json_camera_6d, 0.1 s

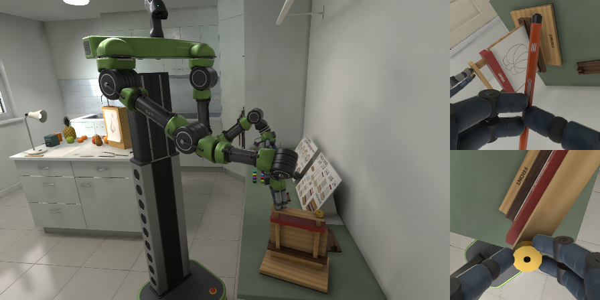R 198 200 938, 12 86 49, 19 47 -86, 18, tips 0 -18 145, 12 16 146, -12 19 147. L 235 41 1200, 14 88 -46, 70 25 67, 0, tips 0 7 128, 12 -7 130, -12 -7 130. Base. Camera 1618, -3 -95 -32
{"right": {"position": [0.198, 0.200, 0.938], "rotation": [0.973, -0.204, 0.109, 0.194, 0.468, -0.862], "gripper": 0.018, "thumb": [0.000, -0.018, 0.145], "index": [0.012, 0.016, 0.146], "middle": [-0.012, 0.019, 0.147]}, "left": {"position": [0.235, 0.041, 1.200], "rotation": [-0.704, 0.414, 0.577, 0.697, 0.246, 0.674], "gripper": 0.000, "thumb": [0.000, 0.007, 0.128], "index": [0.012, -0.007, 0.130], "middle": [-0.012, -0.007, 0.130]}, "base": [0.000, 0.000, 0.000]}

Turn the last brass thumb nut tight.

{"right": {"position": [0.199, 0.200, 0.937], "rotation": [0.958, 0.023, -0.287, -0.259, 0.507, -0.822], "gripper": 0.002, "thumb": [0.000, 0.000, 0.137], "index": [0.012, 0.003, 0.141], "middle": [-0.012, 0.003, 0.141]}, "left": {"position": [0.235, 0.040, 1.200], "rotation": [-0.704, 0.414, 0.577, 0.697, 0.245, 0.674], "gripper": 0.000, "thumb": [0.000, -0.001, 0.125], "index": [0.012, 0.011, 0.112], "middle": [-0.012, 0.011, 0.112]}, "base": [0.000, 0.000, 0.000]}
